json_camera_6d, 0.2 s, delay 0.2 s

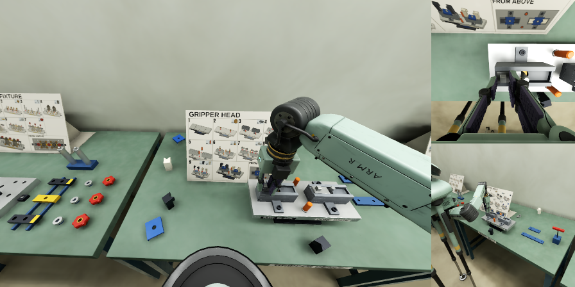R 157 133 448, 0 76 65, 100 2 -2, 22. Base. Head 1 41. Camera 538, 0 -76 -65
{"arm": {"position": [0.157, 0.133, 0.448], "rotation": [0.031, -0.649, 0.760, 1.000, 0.022, -0.022], "gripper": 0.022}, "base": [0.000, 0.000, 0.000], "head": [0.025, 0.714]}

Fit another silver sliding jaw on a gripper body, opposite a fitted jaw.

{"arm": {"position": [0.151, 0.103, 0.431], "rotation": [0.019, -0.650, 0.760, 1.000, 0.014, -0.012], "gripper": 0.026}, "base": [0.000, 0.000, 0.000], "head": [0.026, 0.714]}
